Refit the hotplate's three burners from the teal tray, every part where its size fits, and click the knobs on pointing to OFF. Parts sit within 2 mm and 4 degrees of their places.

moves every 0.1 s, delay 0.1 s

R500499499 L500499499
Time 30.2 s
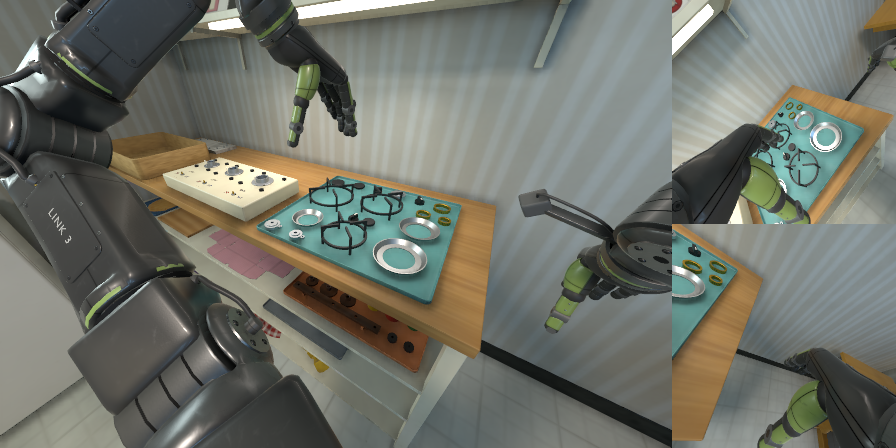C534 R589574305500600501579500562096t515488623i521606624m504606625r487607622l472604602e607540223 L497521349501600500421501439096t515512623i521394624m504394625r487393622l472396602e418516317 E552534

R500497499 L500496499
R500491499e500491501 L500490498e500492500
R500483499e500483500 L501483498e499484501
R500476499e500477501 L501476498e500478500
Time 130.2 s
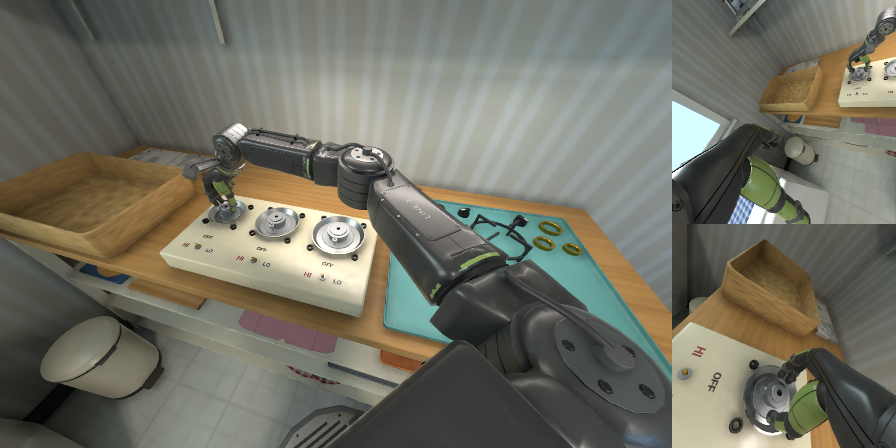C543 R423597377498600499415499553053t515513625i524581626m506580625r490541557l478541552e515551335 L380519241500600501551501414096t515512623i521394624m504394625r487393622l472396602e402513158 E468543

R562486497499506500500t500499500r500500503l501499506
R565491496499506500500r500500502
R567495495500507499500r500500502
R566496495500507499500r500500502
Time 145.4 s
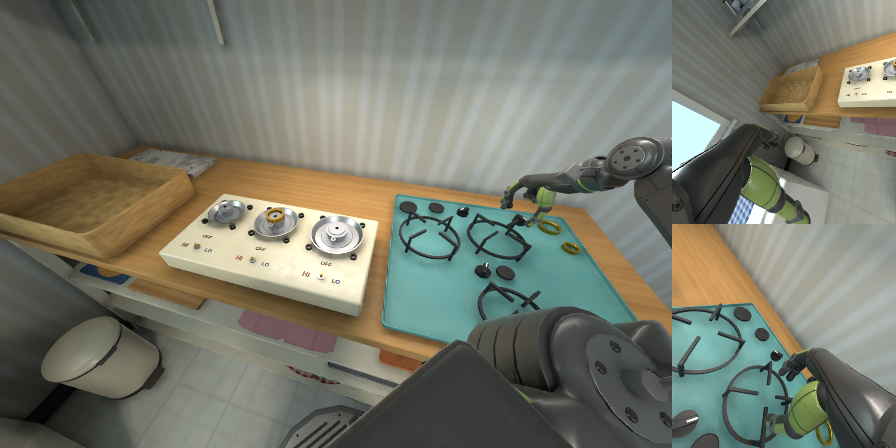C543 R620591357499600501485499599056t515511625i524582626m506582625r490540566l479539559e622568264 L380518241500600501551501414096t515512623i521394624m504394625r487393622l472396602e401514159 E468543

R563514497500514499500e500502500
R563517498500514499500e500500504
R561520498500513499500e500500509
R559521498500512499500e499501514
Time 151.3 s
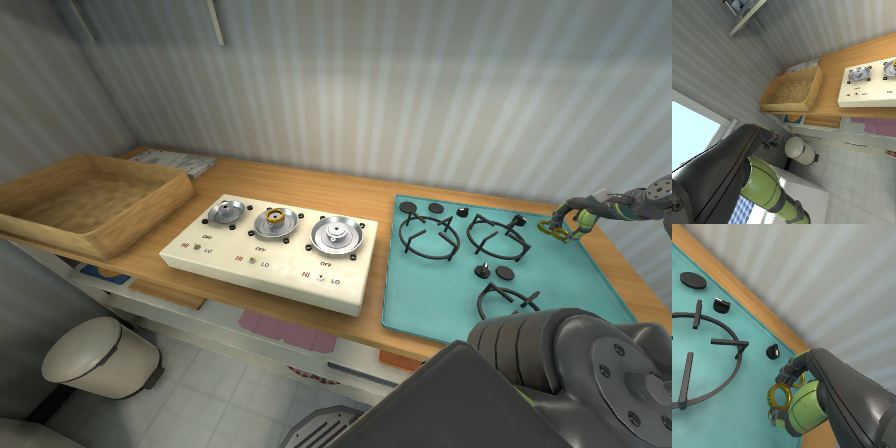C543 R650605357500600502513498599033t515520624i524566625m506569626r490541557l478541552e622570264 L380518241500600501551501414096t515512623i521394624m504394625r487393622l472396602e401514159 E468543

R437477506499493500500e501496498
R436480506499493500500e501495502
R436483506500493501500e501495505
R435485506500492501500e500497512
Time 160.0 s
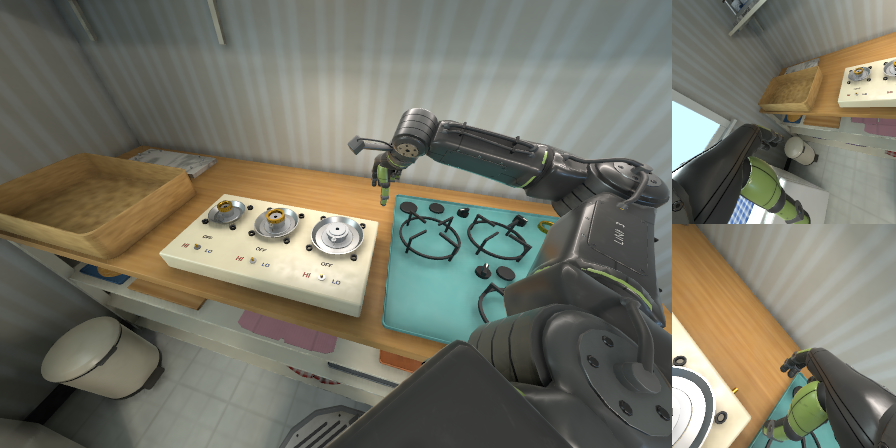C543 R535587377500600501498499600072t515503625i524590625m506590626r490541566l479539560e601550318 L380519241500600501551501414096t515512623i521394624m504394625r487393622l472396602e401514158 E468543

R564500500499512500500
R565501500500512500500
R564501500500512499500e518514466
R564501501500512499500e516516469
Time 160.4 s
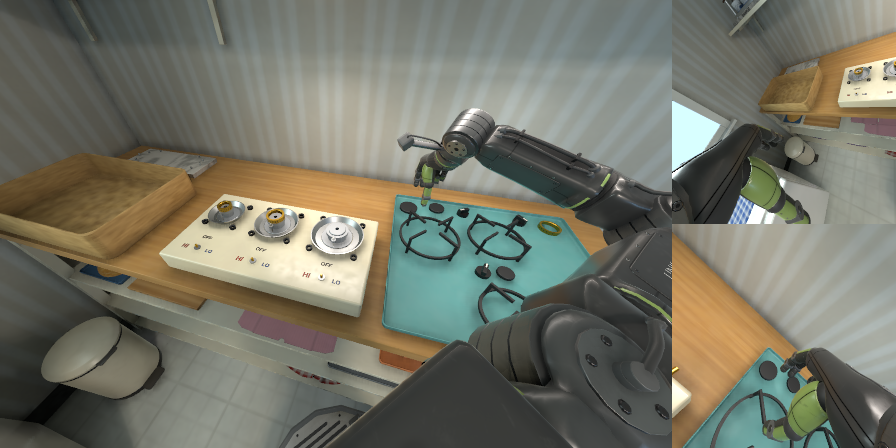C543 R564587377500600501517499599072t515503625i524590625m506590626r490541566l479539560e613555302 L380519241500600501551501414096t515512623i521394624m504394625r487393622l472396602e401514158 E468543

R562503501500512500500
R564504501500512500500
R564505500500512499500
R563506500500512499500
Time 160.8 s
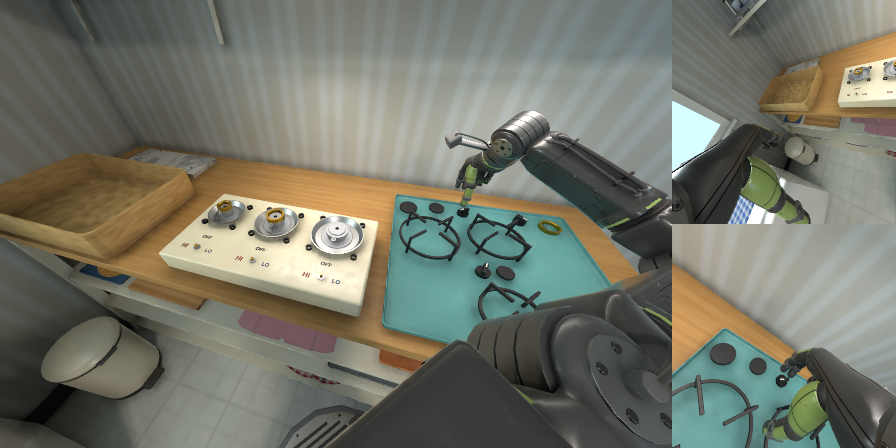C543 R592588377500600500534500594072t515503625i524590625m506590626r490541566l479539560e619560289 L380518241500600501551501414096t515512623i521394624m504394625r487393622l472396602e401513158 E468543

R563507501500512499500
R562508501500512500500e503505488
R562510501500512500500e501507494
R562512501500512499500
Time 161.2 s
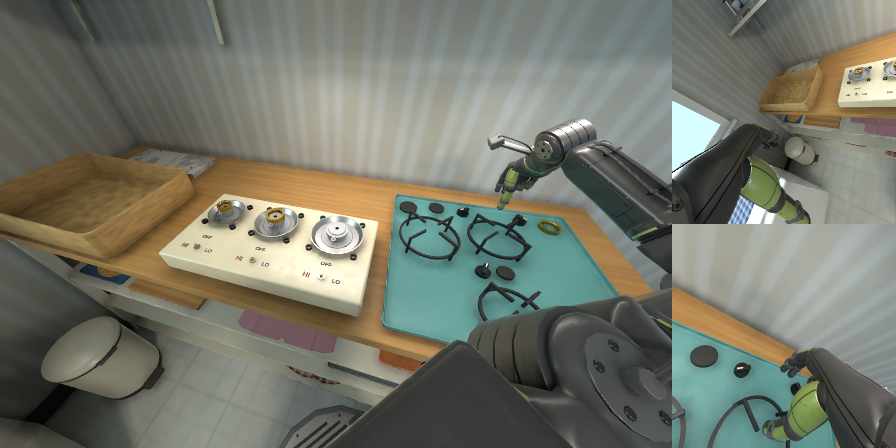C543 R620592377499600500551500586072t515503625i524590625m506590626r490541566l479539560e621562282 L380518241500600501551501414096t515512623i521394624m504394625r487393622l472396602e401513158 E468543

R562513501500512499500
R562515500500512499500
R559516501501512499500
R557518501501511499500
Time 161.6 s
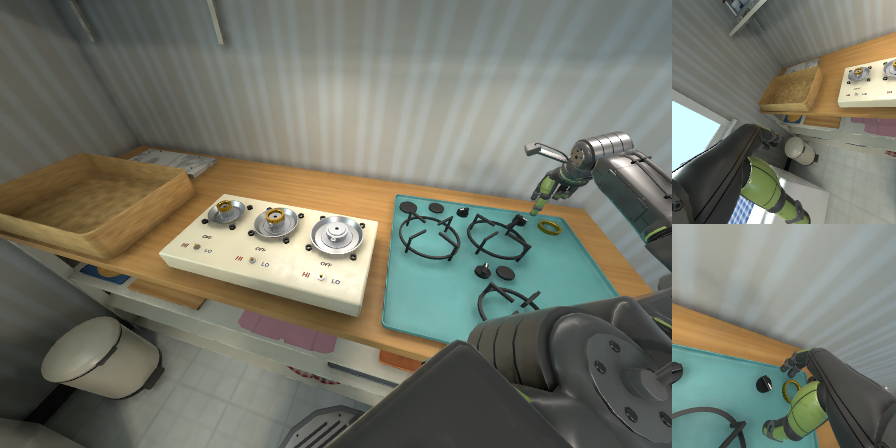C543 R648599376499600500566501575072t515503625i524590625m506590626r490541566l479539560e620562282 L380518241500600501551501414096t515512623i521394624m504394625r487393622l472396602e401514158 E468543

R549518501500510499500
R540516502500508499500
R524512502501505499500
R512508502501503499500
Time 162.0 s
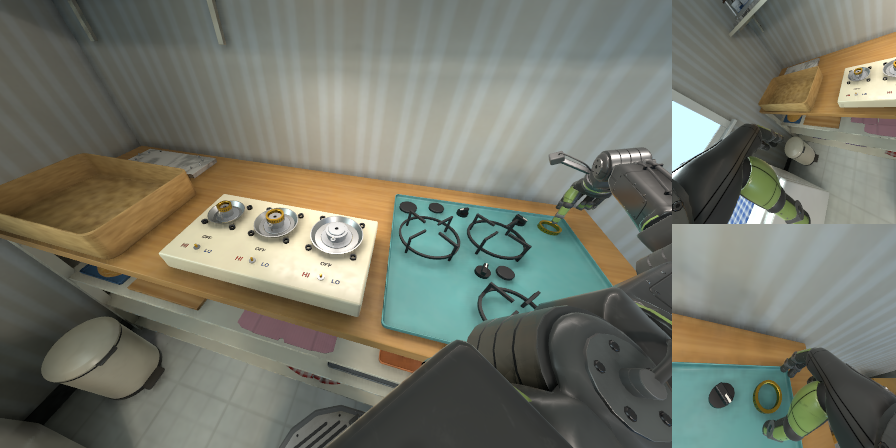C543 R667607376499600499575501567072t515503625i524590625m506590626r490541566l479539560e618560290 L380518241500600501551501414096t515512623i521394624m504394625r487393622l472396602e401514158 E468543

R503504502
R499500501500500499500
hold
hold
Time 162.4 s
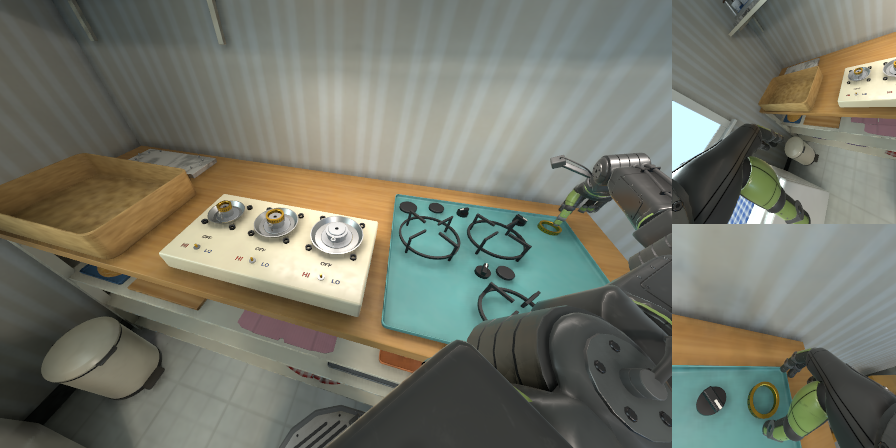C543 R671609376500600500576500565072t515503625i524590625m506590626r490541566l479539560e617560292 L380518241500600501551501414096t515512623i521394624m504394625r487393622l472396602e401514158 E468543

hold
hold
R497499501
R496499501
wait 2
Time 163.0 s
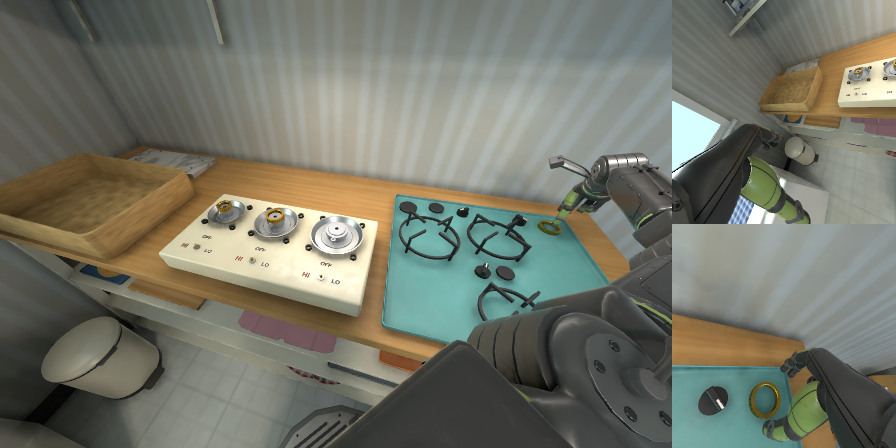C543 R670609376500600500576500565072t515503625i524590625m506590626r490541566l479539560e617560292 L380518241500600501551501414096t515512623i521394624m504394625r487393622l472396602e401514158 E468543

hold
R497509501t500502500i500499500m500499500r500500499
R496519501501500500500t500508500i500496500m500496499r500500498l500501498e500506499
R497520501t500503500i500498500m500498500r500500499l500500499
R498516500t500509500i500495500m500495499r500500498l500501498
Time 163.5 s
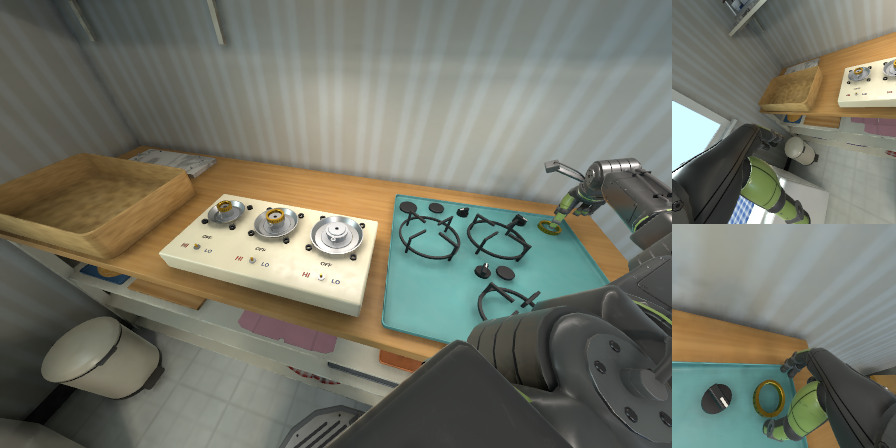C543 R669614377500600500576500565069t515505625i524589625m506589625r490541566l479539559e617561292 L380518241500600501551501414096t515512623i521394624m504394625r487393622l472396602e401514158 E468543

R498511500t500497500i500501500m500501500r500500501l500500501
R498508500
R499505500
R499502500
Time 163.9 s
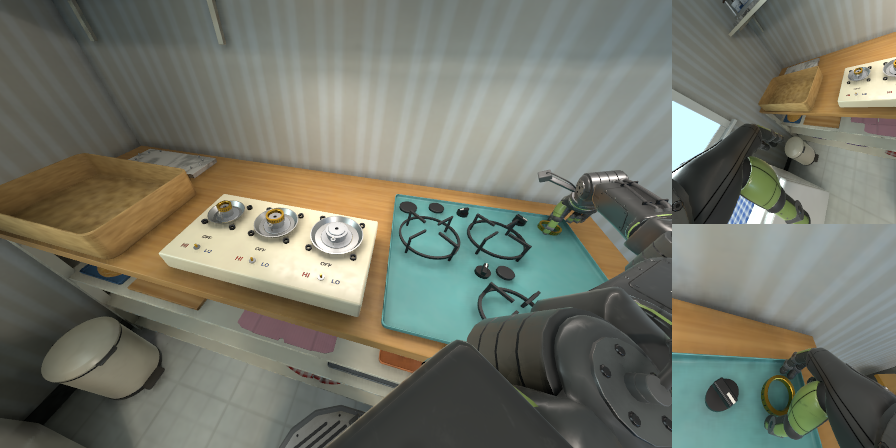C543 R669620377500600501576499565065t515508625i524588625m506588625r490541566l479539559e617561292 L380518241500600501551501414096t515512623i521394624m504394625r487393622l472396602e401514158 E468543

R499500501
Rt500499500
Rt500499500m501501501
Rt500498500
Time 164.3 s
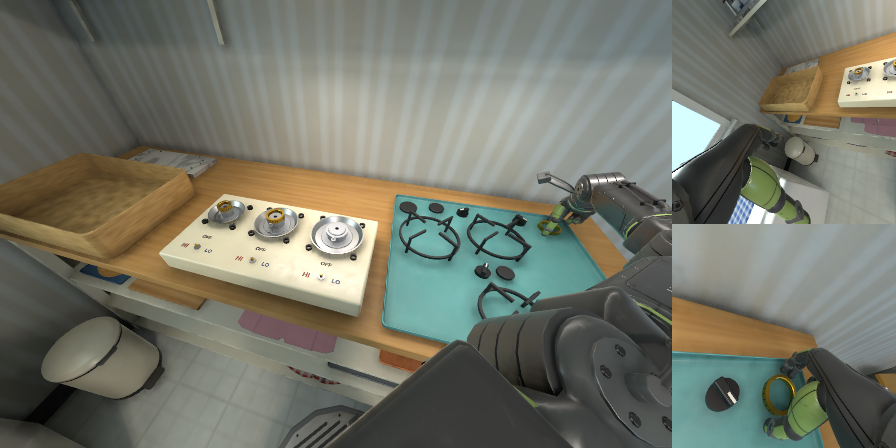C543 R669620377500600501576499565068t515505625i524589625m506588625r490541566l479539559e617561293 L380518241500600501551501414096t515512623i521394624m504394625r487393622l472396602e401514159 E468543

Rm501502501
Rt500499500
Rt500503500i500495500m500496500
Rm500495500
Rt500504500
R498501500t500504500i500495500m500495500
Ri500495500m500495500
Rt500504500i500495500
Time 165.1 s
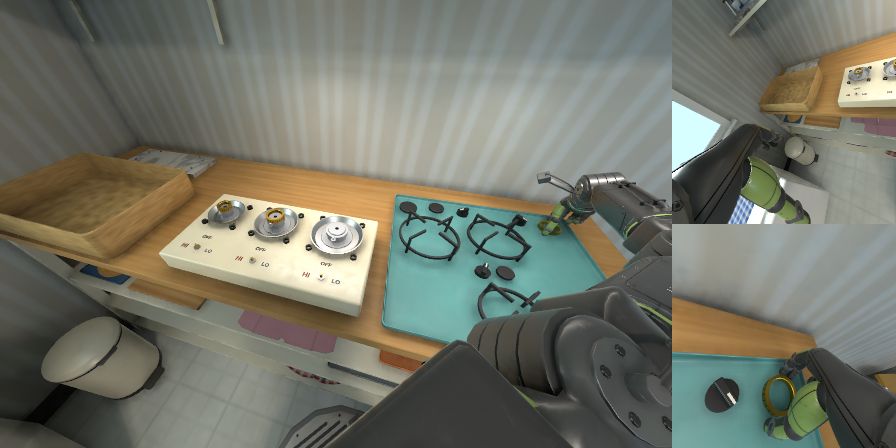C543 R669620377500600501576499565063t515506625i524583625m506586625r490541566l479539559e617561293 L380518241500600501551501414096t515512623i521394624m504394625r487393622l472396602e401513158 E468543

Rt501504500i500495500m500495500
Rt501504500i500495500m500495500
Rt500505500i500495500m500495500
Ri500495500m500495500
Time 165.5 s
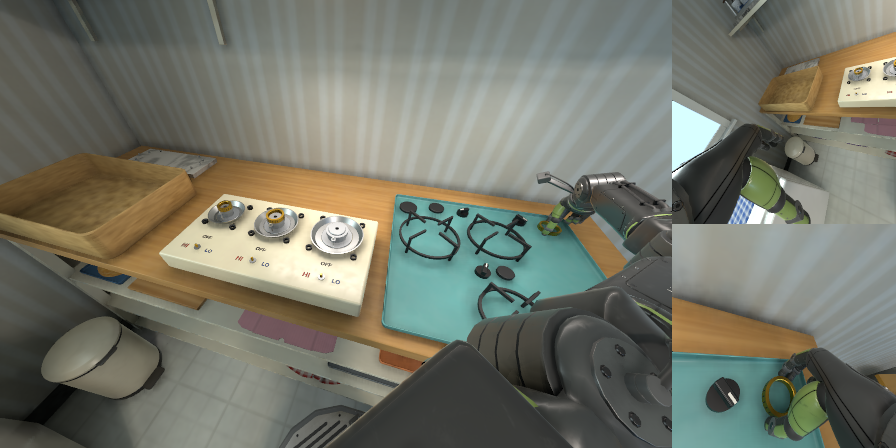C543 R669620377500600501576499565056t515509624i524579626m506581625r490541566l479539559e617561293 L380518241500600501551501414096t515512623i521394624m504394625r487393622l472396602e401513159 E468543

Rt500505500i500494500m500495500
Rt501500500i500499500m500498500
Rt501506499i500496499m500497499r500500499
Rt501513499i499493499m500495499r500500497l500500497
Rt501519498i499491498m500492498l501500497
Rr500500497
Rt501519498i499489498m500490498r500500497l501501498
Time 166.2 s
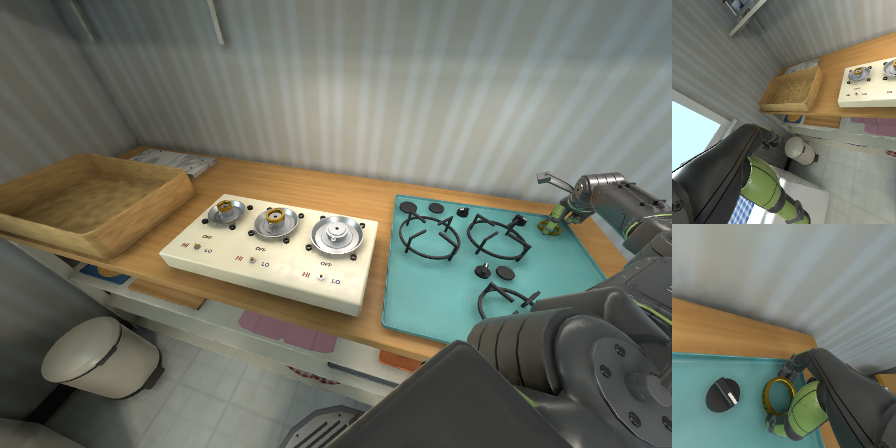C543 R669620377500600501576499565051t515511624i524577625m506579625r490541563l479539557e617561293 L380518241500600501551501414096t515512623i521394624m504394625r487393622l472396602e401513159 E468543

Rl500500498
Rr500500497l500500498
R499499500i499490499r500500497l500500498
R497492500
R493482499500498500500r500501497l500501498
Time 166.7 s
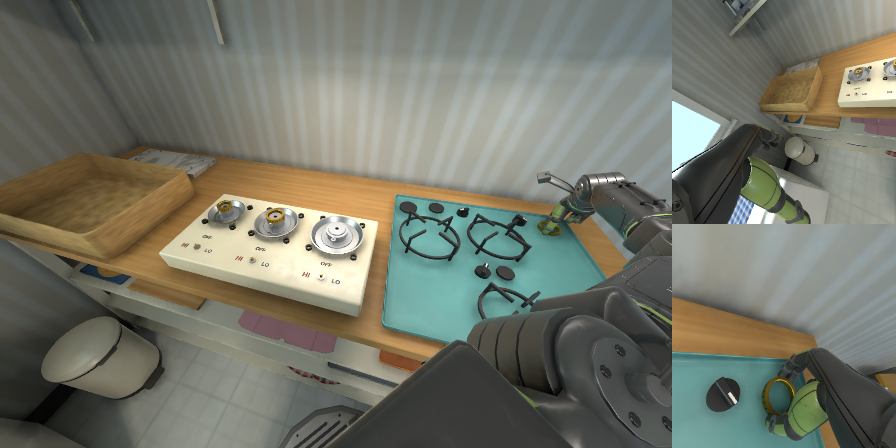C543 R669620377500600501576500565051t515511624i524576625m506578625r490541559l479540554e617561292 L380518241500600501551501414096t515512623i521394624m504394625r487393622l472396602e401513158 E468543

R479470497500492500500
R465460495500487500500
R454458494500484500500r499501499l500501499
R448462493500482500500e505507478
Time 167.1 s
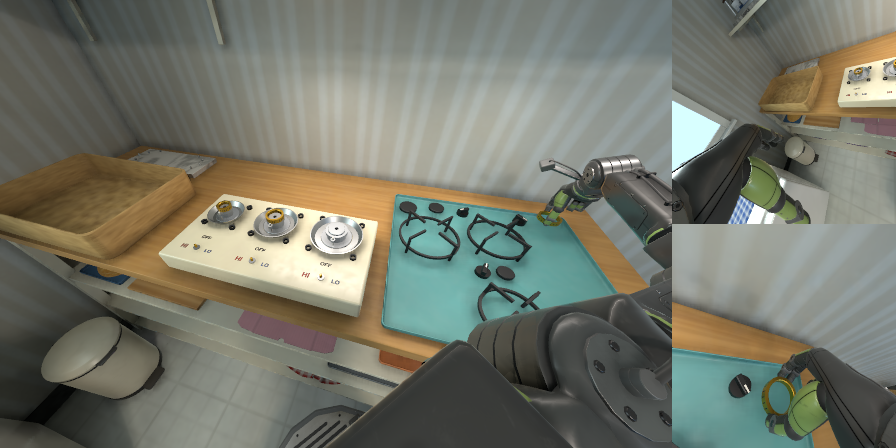C543 R658607375500600501567499574051t515511624i524576625m506578625r491541557l479541552e620562284 L380518241500600501551501414096t515512623i521394624m504394625r487393622l472396602e401514158 E468543

R443468493499481500500
R440474493499481501500r500501499l500501499
R438479493499480501500
R437482493500479501500
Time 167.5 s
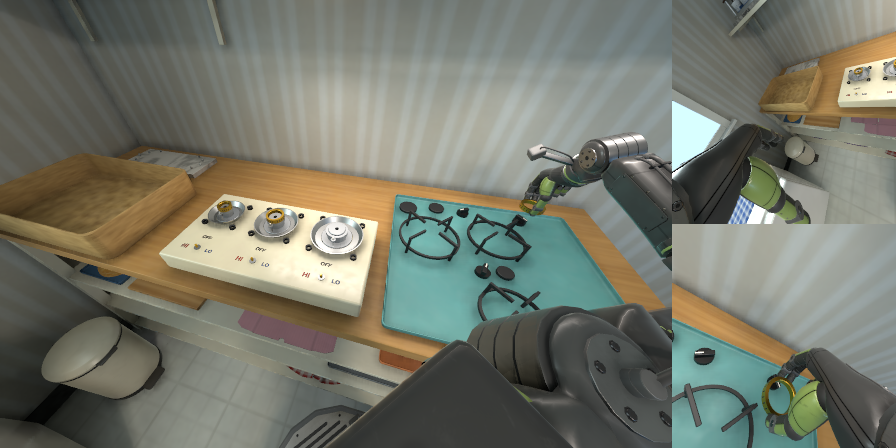C543 R634594372500600501544499590051t515511624i524576625m506578625r490542556l478542551e622564276 L380518241500600501551501414096t515512623i521394624m504394625r487393622l472396602e401514158 E468543

R435486492499479501500e500504497
R434489491499480501500e499505502
R435492492499480501500
R435495493499479501500
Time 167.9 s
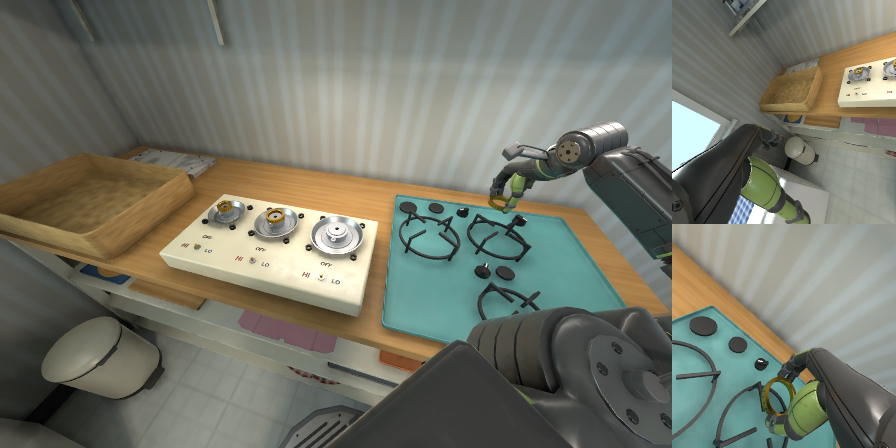C543 R607589369500600501515499599051t515511624i524576625m506578625r490543556l478542551e622565274 L380518241500600501551501414096t515512623i521394624m504394625r487393622l472396602e401513158 E468543

R435497493499479501500
R434498492500480501500e497497515
R434499492500480501500e497498517
R436500492499480501500e495495522
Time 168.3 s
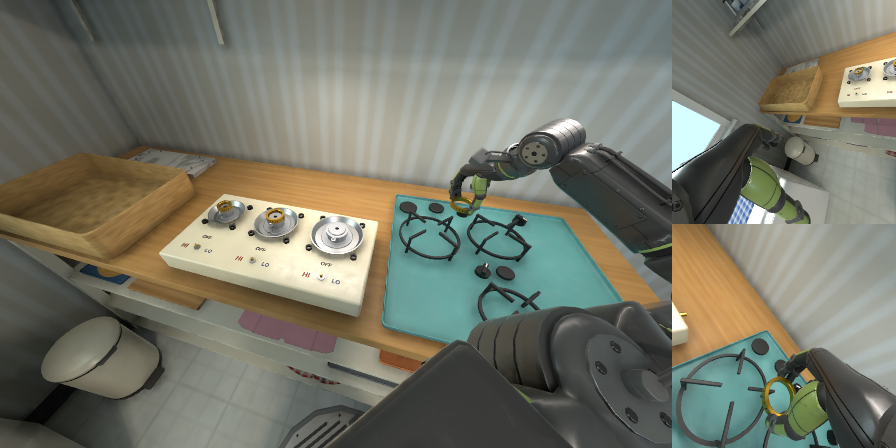C543 R580587365500600501484499599051t515511624i524576625m506578625r490543556l478542551e621563278 L380518241500600501551501414096t515512623i521394624m504394625r487393622l472396602e401513158 E468543

R436501491499480501500e494492524
R437500492500480501500e491490528
R436501492500480500500e489489532
R437502492500480500500
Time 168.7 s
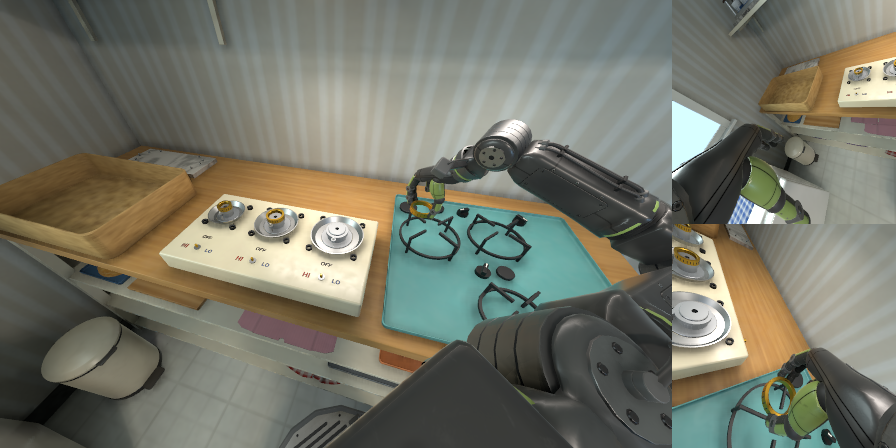C543 R552588362500600500455500589051t515511624i524576625m506578625r490543556l478542551e619560289 L380518241500600501551501414096t515512623i521394624m504394625r487393622l472396602e401513158 E468543

R437503491499480500500
R437503492499480501500
R437504492500480501500
R441504492500481501500
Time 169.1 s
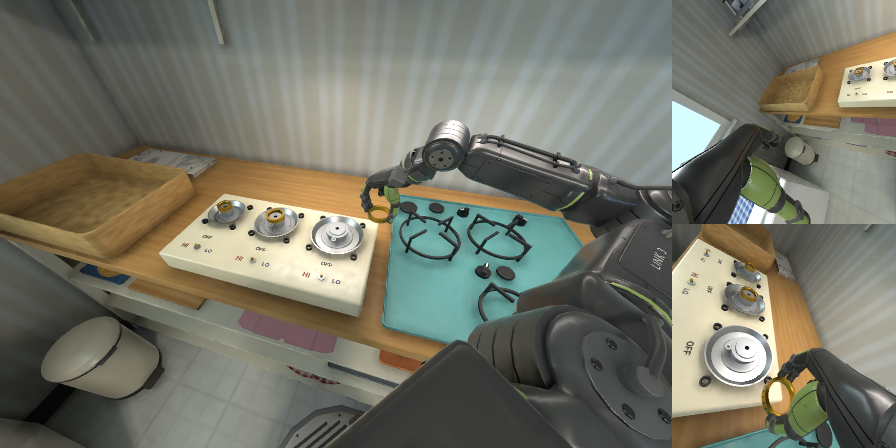C543 R524589358500600499430500572051t515511624i524576625m506578625r490543556l478542551e610554306 L380518241500600501551501414096t515512623i521394624m504394625r487393622l472396602e401513158 E468543

R447504493500483500500
R458505494500487500500e472489526
R473506496501492501500
R488507498501496501500
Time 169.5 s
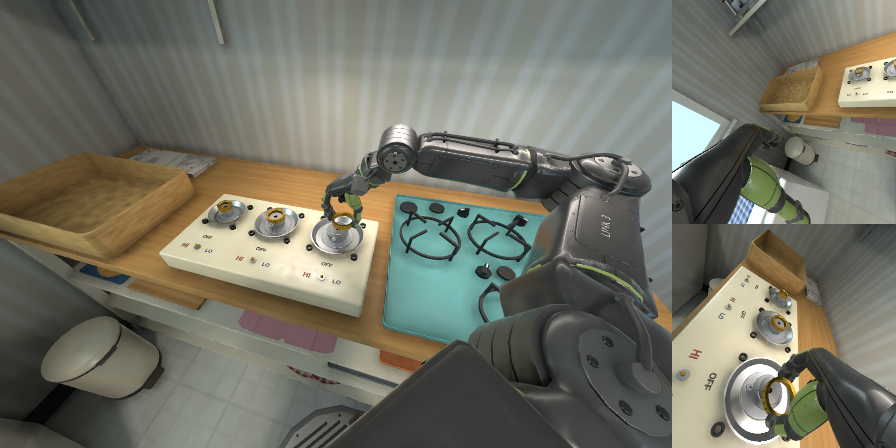C543 R503592355501600499416501553051t515511624i524576625m506578625r490543556l478542551e598549321 L380519241500600501551501414096t515512623i521394624m504394625r487393622l472396602e402513158 E468543

hold
R501501500
hold
hold
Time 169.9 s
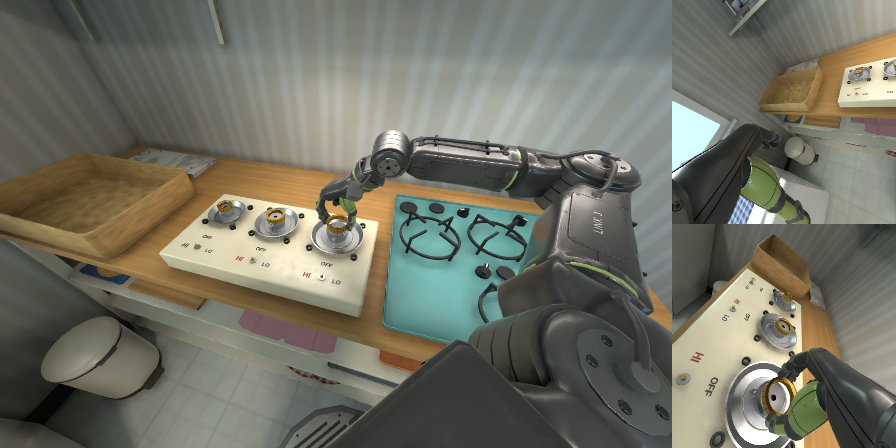C543 R501594355500600500414500552051t515511624i524576625m506578625r490543556l478542551e596549323 L380518241500600501551501414096t515512623i521394624m504394625r487393622l472396602e401514158 E468543

hold
hold
R501499500
R502499500
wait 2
